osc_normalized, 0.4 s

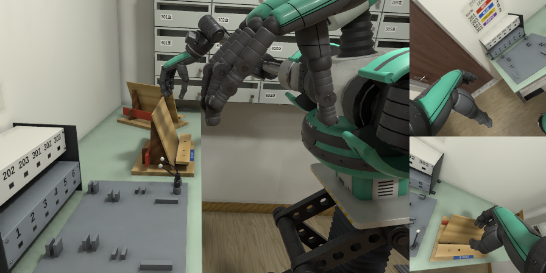R 485 -259 252, 1 -1 -100, 94 -33 1, 34, tips 15 22 124, 21 71 126, 4 71 125, -13 71 122, -28 74 109. L 315 344 355, -1 0 -100, -100 -1 1, 96, tips 15 12 123, 21 -106 124, 4 -106 125, -13 -107 122, -28 -104 102. Base. Camera 382 631 423, 0 -95 -32, -100 -2 5

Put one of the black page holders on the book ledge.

[0.033, 0.305, -0.017, -0.001, 0.042, -0.431, 0.39, 0.000, 0.006, 0.000, 0.003, -0.004, -0.001, 0.000, 0.000, 0.000, 0.000, 0.000, 0.000, 0.000, 0.000, 0.000, 0.000, 0.000, 0.000, 0.000, 0.000, 0.000, -1.00, 0.000, 0.000, 0.000, 0.000, 0.000, 0.000, 0.000, 0.000, 0.000, 0.000, 0.000, 0.000, 0.000, 0.000, 0.000, 0.000, 0.000, 0.000]
